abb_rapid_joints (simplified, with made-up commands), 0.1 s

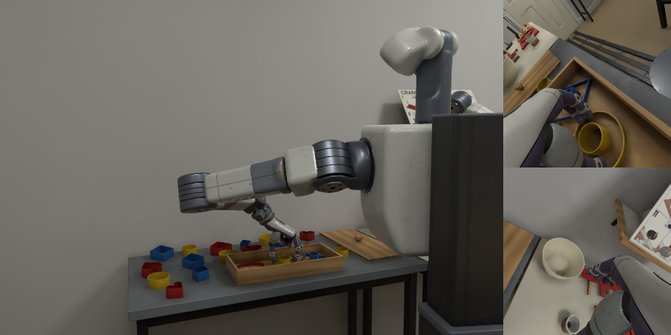R joints 76 54 -44 109 -115 99 -139, 556 -285 1141, 0 0 -100, 100 0 0, 96, tips 15 -12 123, 21 106 124, 4 106 125, -13 107 122, -28 104 102. L joints 58 68 -76 101 111 -60 -71, 451 276 842, 1 0 -100, 1 100 0, 55, tips 15 -10 125, 24 -80 125, 6 -80 125, -10 -41 58, -22 -40 52. Torso joints 686. Base. Camera -766 445 1281, 99 -5 -11, -6 -100 -3
T_ROB_R: MoveAbsJ [76.1,54.4,-44.0,108.9,-115.3,99.3,-139.2], v10, fine, tool0;
T_ROB_R: g_MoveTo 96.0;
T_ROB_R: Set_thumb [15.0,-12.0,123.1];
T_ROB_R: Set_index [21.1,105.6,124.2];
T_ROB_R: Set_middle [4.0,106.3,125.3];
T_ROB_R: Set_ring [-12.5,106.7,121.6];
T_ROB_R: Set_little [-28.1,104.4,102.2];
T_ROB_L: MoveAbsJ [57.9,68.2,-75.6,101.1,111.0,-60.1,-71.1], v10, fine, tool0;
T_ROB_L: g_MoveTo 55.2;
T_ROB_L: Set_thumb [14.8,-10.0,124.5];
T_ROB_L: Set_index [24.0,-80.1,125.4];
T_ROB_L: Set_middle [6.5,-80.3,125.5];
T_ROB_L: Set_ring [-9.8,-41.3,57.7];
T_ROB_L: Set_little [-21.7,-40.4,52.1];
Set_torso [686.1];
Set_base [0.0,0.0,0.0];

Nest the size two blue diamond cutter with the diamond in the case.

T_ROB_L: MoveAbsJ [58.9,68.8,-74.9,102.1,111.2,-61.3,-69.9], v50, fine, tool0;
T_ROB_L: g_MoveTo 58.9;
T_ROB_L: Set_thumb [15.3,-9.5,124.5];
T_ROB_L: Set_index [24.0,-83.7,125.3];
T_ROB_L: Set_middle [6.4,-83.9,125.3];
T_ROB_L: Set_ring [-9.9,-40.5,62.4];
T_ROB_L: Set_little [-21.7,-39.4,55.1];
Set_base [0.0,0.1,0.0];
